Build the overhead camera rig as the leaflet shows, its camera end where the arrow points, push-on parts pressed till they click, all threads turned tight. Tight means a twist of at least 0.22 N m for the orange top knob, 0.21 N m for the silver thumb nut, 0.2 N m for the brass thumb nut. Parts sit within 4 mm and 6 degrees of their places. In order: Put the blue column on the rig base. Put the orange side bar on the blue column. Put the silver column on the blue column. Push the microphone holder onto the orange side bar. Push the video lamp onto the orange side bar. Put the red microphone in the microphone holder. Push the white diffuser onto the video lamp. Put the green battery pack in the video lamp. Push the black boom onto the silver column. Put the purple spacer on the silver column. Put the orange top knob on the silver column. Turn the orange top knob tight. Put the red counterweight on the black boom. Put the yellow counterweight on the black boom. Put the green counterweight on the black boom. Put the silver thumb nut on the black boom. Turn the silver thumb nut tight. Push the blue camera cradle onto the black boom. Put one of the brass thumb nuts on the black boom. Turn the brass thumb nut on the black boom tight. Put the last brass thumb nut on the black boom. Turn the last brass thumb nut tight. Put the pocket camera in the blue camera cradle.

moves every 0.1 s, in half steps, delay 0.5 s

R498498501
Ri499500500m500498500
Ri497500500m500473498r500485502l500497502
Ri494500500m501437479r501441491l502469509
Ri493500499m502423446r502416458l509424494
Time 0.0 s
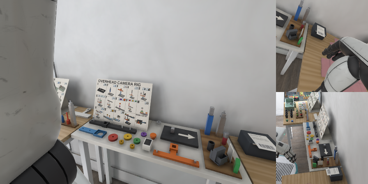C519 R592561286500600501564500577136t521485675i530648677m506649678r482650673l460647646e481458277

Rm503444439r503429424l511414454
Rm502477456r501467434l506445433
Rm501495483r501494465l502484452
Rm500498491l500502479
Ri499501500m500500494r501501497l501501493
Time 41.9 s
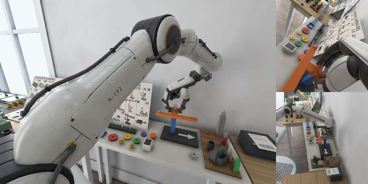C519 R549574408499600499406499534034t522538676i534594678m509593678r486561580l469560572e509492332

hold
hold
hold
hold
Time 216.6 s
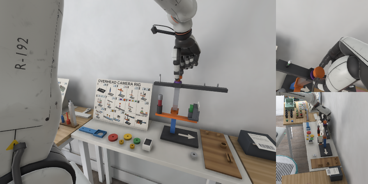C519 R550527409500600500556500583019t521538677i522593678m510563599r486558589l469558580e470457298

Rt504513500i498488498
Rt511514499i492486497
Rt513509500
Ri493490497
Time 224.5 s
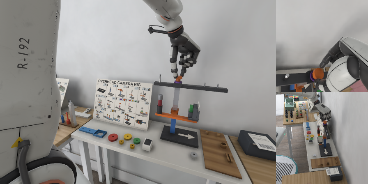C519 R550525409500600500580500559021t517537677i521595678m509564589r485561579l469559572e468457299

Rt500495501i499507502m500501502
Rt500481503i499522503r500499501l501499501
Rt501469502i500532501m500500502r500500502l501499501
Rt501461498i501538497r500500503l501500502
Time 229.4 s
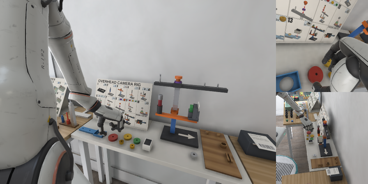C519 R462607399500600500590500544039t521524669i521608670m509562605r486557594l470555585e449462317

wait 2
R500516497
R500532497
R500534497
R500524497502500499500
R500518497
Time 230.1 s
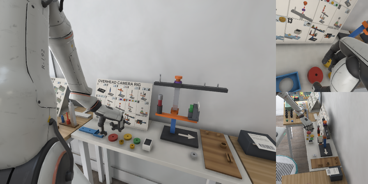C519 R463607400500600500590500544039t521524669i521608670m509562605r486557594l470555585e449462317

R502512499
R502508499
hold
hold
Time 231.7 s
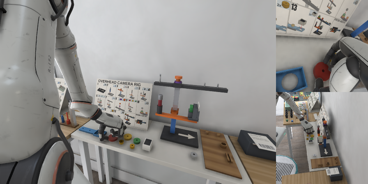C519 R462618399501600500590499544028t523532655i523601657m509562605r486557594l470555585e447467326

Rr500500496
R503504498m500500496r500501496l501501497
R503496498t502516496m500500496r500501496l500501497
R505486496
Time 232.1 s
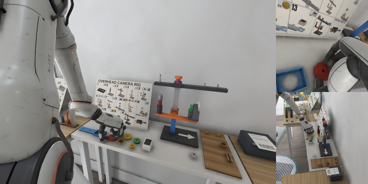C519 R462618400501600500590499544027t522532657i523600657m509562602r486557591l470556582e447467326

R508468494502502499500i502485494m500500496r500501496l500501497
R514448492500504500500m500500496l500501497
R528426483500508500500
R540414476500512500500m500502498r499502498l500501498
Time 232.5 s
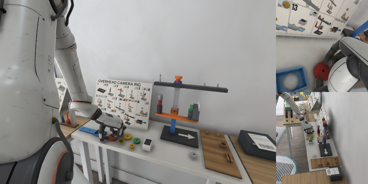C519 R462618400500600500590500544026t523533657i524599657m509562596r486557586l470558577e447467326

R549408475500516500500
R552408479500516500500
R554410488498516501500m500501499r500502499
R556410497497516500500
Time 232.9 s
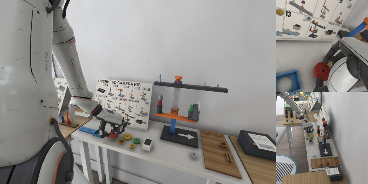C519 R464612399501600500591499542027t523533657i523599656m509562592r486558582l469559574e449464321

R561408506499516498500
R561412510499516498500
R562412515499516498500
R561412516499514498500
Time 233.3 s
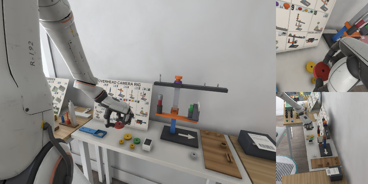C519 R475591394500600501595499532028t523533657i523599656m509564590r486560580l469560572e454457304

R561412516499514498500
R562412515499516498500
R562412515502516499500
R561414516502514499500
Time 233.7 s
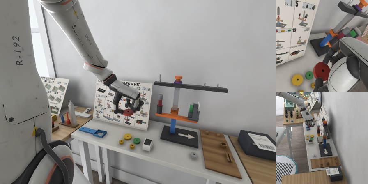C519 R487573395500600500598500520028t523533657i523599656m509564589r486561579l469560572e457455295

R561414516499514498500
R560416514499514498500
R561414516500514497500
R562414520500514497500
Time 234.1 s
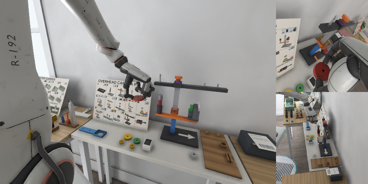C519 R500554399500600500600501509028t523533657i523599656m509564589r486561579l469560572e458455293

R559426533499514498500
R555438548500510500500
R543468555502506499500t502517494i502486495
R527496550
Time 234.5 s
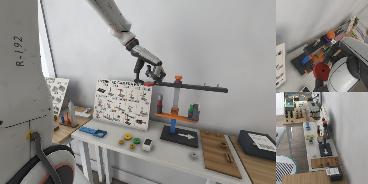C519 R513536402499600500600501498028t523533657i523599656m509564589r486561579l469560572e460456296

R511514530
R503516510
R500510500
hold
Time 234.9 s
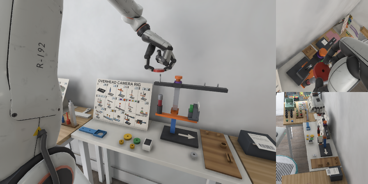C519 R524522409499600500600501490028t523533657i523599656m509564589r486561579l469560572e464458307

hold
hold
hold
hold
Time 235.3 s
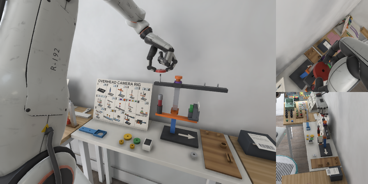C519 R528524417500600500599500489028t523533657i523600656m509564589r486561579l469560572e466461315

R499496493
hold
R499496496500500500500
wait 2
R500498497
R500502500498500504500
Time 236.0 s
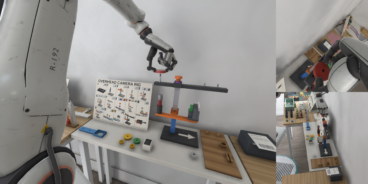C519 R528525417500600500599500489028t523533657i523600656m509564589r486561579l469560572e466461315

R500504500
R500504497500500503500
R499504496
R499502496
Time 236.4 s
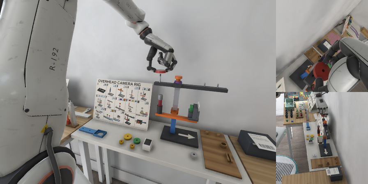C519 R528525417500600500599500489028t523533657i523600656m509564589r486561579l469560572e466461315

R500502497
R500502497
R500504497
R500506497
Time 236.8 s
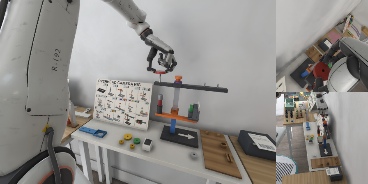C519 R527526417498600499599502489028t523533657i523600656m509564589r486561579l469560572e467462316

R500508497
R499508496
R499508496
R500508497
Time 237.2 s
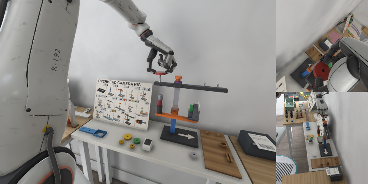C519 R528527417498600499599502489028t523533657i523600656m509564589r486561579l469560572e467462316

R500508497
R500508497
R499506496
R499508496
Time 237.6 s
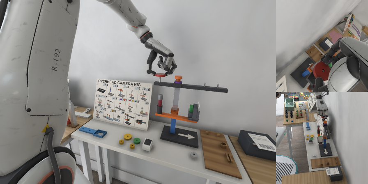C519 R528530417498600499599502489028t523533657i523600656m509564589r486561579l469560572e467462316

R500508497
R500508497
R500508497
R499508496
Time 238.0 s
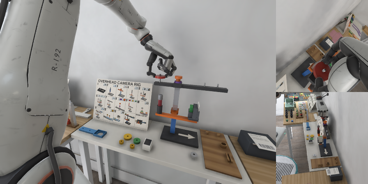C519 R528532417498600499599502489028t523533657i523600656m509564589r486561579l469560572e467462316

R500506497
R500506497
R500506497
R499506496
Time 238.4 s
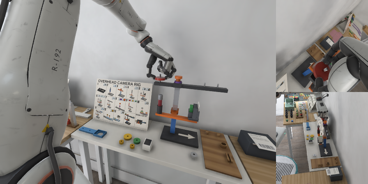C519 R527535417498600499599502489028t523533657i523600656m509564589r486561579l469560572e467462316

R499504496
R500502497
R500500497
R500502497
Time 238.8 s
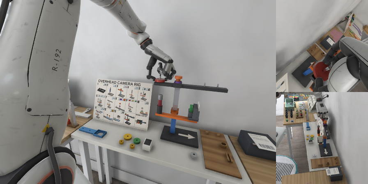C519 R528537417498600499599502489028t523533657i523600656m509564589r486561579l469560572e467462317

R500506497
R500508497i502486496
R500496497
hold
hold
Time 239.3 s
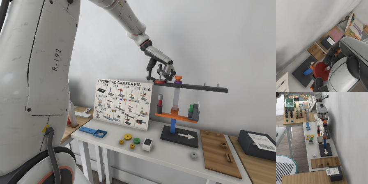C519 R527539417498600499599502489028t523533657i523600656m509564589r486561579l469560572e467462317

hold
hold
hold
Rt501513496i502489497
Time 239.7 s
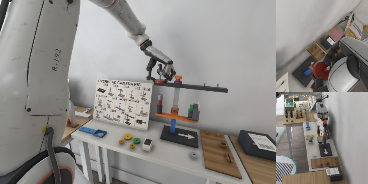C519 R527538417498600499599502489028t523533656i523600657m509564589r486561579l469560572e467462317

R500494497t500504499i500496499
R502488496t500500501i500501500
R502482496t498499503
R500478497t498499504i500501500
R496478495t498499504i499502502
R491480489500498500500t499494510i498507511m500498507r500499502l500499502
R483480478t497496507i498506511m500499508r500497509l501496505
R469496463500496500500t499497503m500499508r500498506l501497508
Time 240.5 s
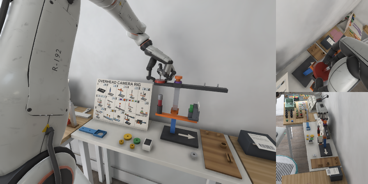C519 R527538417498600499599502489029t523533657i523601657m509564589r486561579l469560572e467462317

R456516451500494500500t500499500i500500502m500500508r500498509l501499504
R444536442500492500500t501499499m500499507r500499507l501498504
R436550441500490500500t501498500m500499506l501498504
R432564446500488500500l501499505
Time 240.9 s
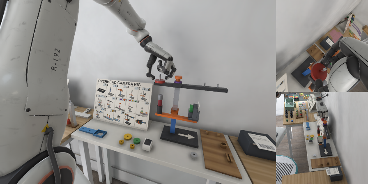C519 R527533417498600499599502490033t521530663i522605661m509564590r486561580l469560572e466461315

R435570457500488500500t501499500m500500502r500500501l500500502
R438576467498490501500l500501502
R439578474498490501500
R443584479500488500500
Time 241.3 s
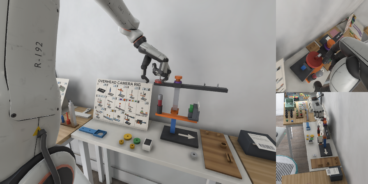C519 R518536408498600500600502494038t520526667i521608669m509562602r486558590l469556579e462457304

R445588482500488500500
R453592491500490503500
R462594500500492503500
R471598508501492502500
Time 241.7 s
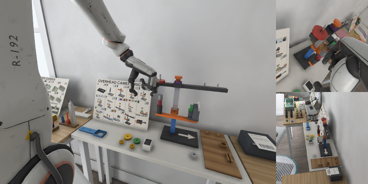C519 R504552398500600500600500503039t521525667i521608669m509562605r486557593l470555584e459455294

R476600514501492502500
R479600519501494502500
R484596518503494500500
R487582515
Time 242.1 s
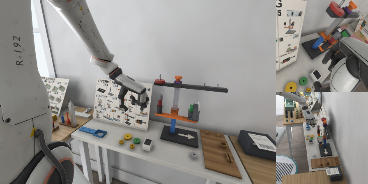C519 R493568395501600499599500510039t521525667i521608669m509562605r486557593l470556585e457456296

R491562512501498502500
R496542508501498502500
R498528501
R499512498
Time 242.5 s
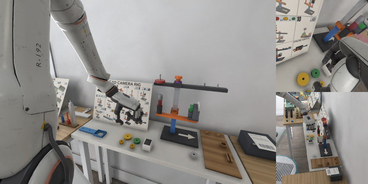C519 R486593398500600499599500516039t521525667i521608669m509562605r486557593l470556585e456459311

hold
hold
hold
R502498499
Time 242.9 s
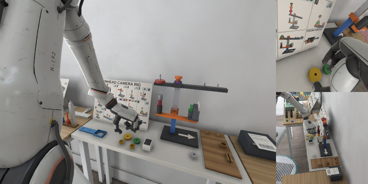C519 R484608401500600499598500519039t521525667i521608669m509562605r486557593l470556585e455464323

R503498500
hold
R503498500
hold
hold
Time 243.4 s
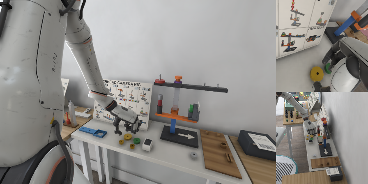C519 R483610401500600500598500519039t521525667i521608669m509562605r486557593l470556585e455465324

hold
R499514496t500503496i500498498
R499530496500500497500t500506499i501494499m500500499r500500499l501500499
R499534496t500501497i500498496m499500500r500500501l501500500
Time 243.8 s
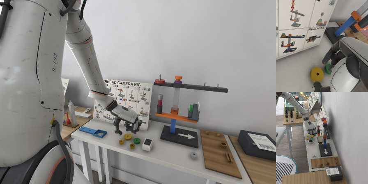C519 R484609401500600500598500519039t521525667i521608669m509562605r486557593l470556585e455465324

R499524498t501504500i501496499m500500499r499500500l500500499
R500516497t501510498i501491498m500500496r500500496l500500497
R502512499t500501500i500500499m501500500r499500500l500500501
Rt501504499i501497498m500500498r500500498l501500498
Rt501505499i501495498m500500495r500500496l501501496
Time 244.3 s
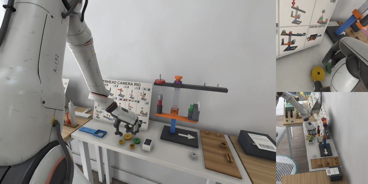C519 R484613401500600499598500519034t521528664i521606667m509562605r486557593l470556584e455466327

Rt501503499i500496499m500500495r500500496l501501496
Rt501499499i500501499m500500496r500500496l501501496
R502506496t501500499i500500499m500500496r500501496l501501497
R500510497t501507497i501495497m500500496l500501497
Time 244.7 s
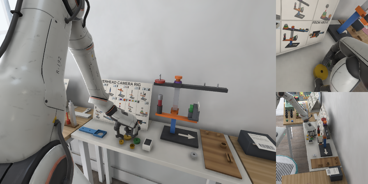C519 R483616401501600500598499519025t521534663i522599665m509562603r486557591l470556582e455468330

R500512497t502514496i502488496m500500496r500501496l500501497
R500514497t502514497m500500496r500501497l500501497
Rt502513494i502488494m500501496r500501497l500501497
R500512497r499501497
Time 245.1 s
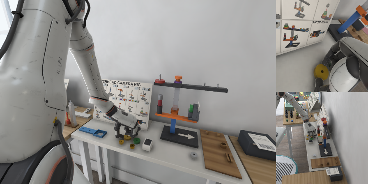C519 R483617401501600500598500519024t521534662i523598663m509562599r486557588l470557579e455468330

Ri502488494m500502498r499502498
Rt503517491i503484491l500501499
hold
Ri503485493m500500499r500502499
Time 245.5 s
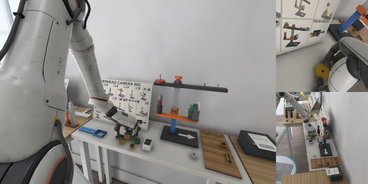C519 R484618401501600500598499519022t521536659i523597661m509562594r486558583l469558575e455469331

hold
R500502497
R500500497
R500492497
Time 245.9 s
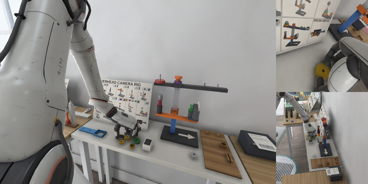C519 R484618401501600500598499519023t522536656i524596657m509564590r486560580l469559573e455469331

R500482497
R502462496500498500500
R503444495500494500500
R508422491500490500500
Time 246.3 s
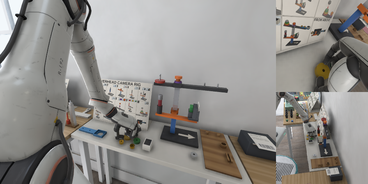C519 R484619401501600500598499519023t522536655i524596656m509564589r486561580l469560572e455469331

R510402487500488500500
R512394486500486500500
R513394485500484500500
R513394485498484501500
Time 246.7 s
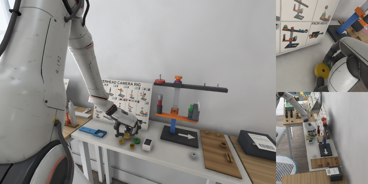C519 R484614401501600500598499520023t522536655i524596656m509564589r486561580l469560572e455467328

R513392485498484501500
R514394486500484500500
R516392485500484500500
R521396488500480500500
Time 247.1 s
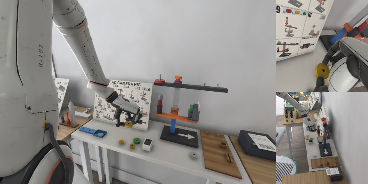C519 R485596399501600500596499528023t522536655i524596656m509564589r486561580l469560572e456459311

R528400496500474500500
R537408502499468498500
R542420508499466498500
R543434509498464501500t504518494i502486495
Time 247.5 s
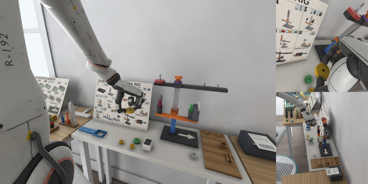C519 R488573396501600500592499540023t522536655i524596656m509564589r486561580l469560572e457455289

R543444512500464500500
R547448514502464499500
R545450515502464499500
R548452519502466499500
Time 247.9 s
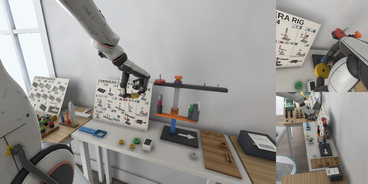C519 R494552395501600501582499557023t522536655i524596656m509564589r486561580l469560572e456455274

R549454523502466499500
R551458529502464499500
R553458535503464500500
R556462545501464502500
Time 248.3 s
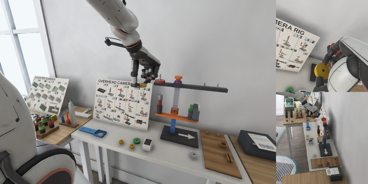C519 R504538398500600500561500579023t523536655i524596656m509564589r486561580l469560572e454455273

R556466552500464500500
R549478546502470499500
R537488534503478500500
R522502521503488500500
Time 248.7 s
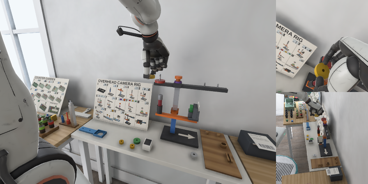C519 R515529404501600500538499593023t523536655i524596656m509564589r486561580l469560572e456454280

R509512508
R502510499502500499500
hold
hold
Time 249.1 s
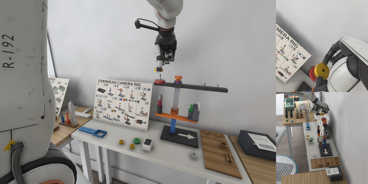C519 R526523415500600500514500599023t523536655i524596656m509564589r486561580l469560572e466456294

hold
hold
hold
R495498497
